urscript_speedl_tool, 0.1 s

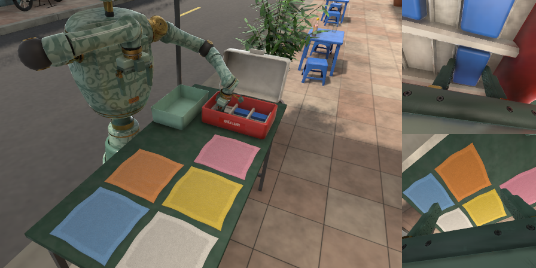R -233 462 931, 0 100 0, 69 0 73, 110. L 122 810 1315, -19 98 10, -45 0 -89, 50. Base. Camera 854, 1 59 81, 100 -2 0

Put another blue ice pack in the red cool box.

speedl(in_tool([0.000, 0.000, 0.000, 0.00, 0.00, 0.00]), a=5) # right
rq_move(0) # right
speedl(in_tool([0.004, 0.001, 0.001, 0.00, 0.00, 0.00]), a=5) # left
rq_move(154) # left
set_base([0.000, 0.000, 0.00])
